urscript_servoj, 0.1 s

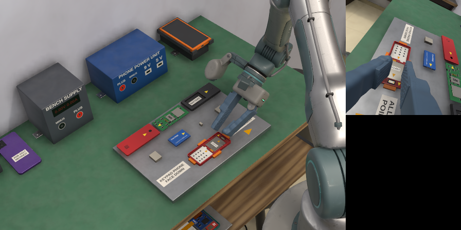R joints 45 60 96 46 69 15, 468 -199 63, 15 80 -59, 99 -12 9, 20. Torso joints 262. Camera -179 618 1173, 50 -50 -71, -77 -64 -9
servoj([0.7800, 1.0486, 1.6729, 0.8009, 1.2094, 0.2582])
rq_move(197)
set_torso([0.262])

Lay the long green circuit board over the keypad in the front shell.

servoj([0.7193, 1.0376, 1.6005, 0.6819, 1.2592, 0.2855])
rq_move(105)
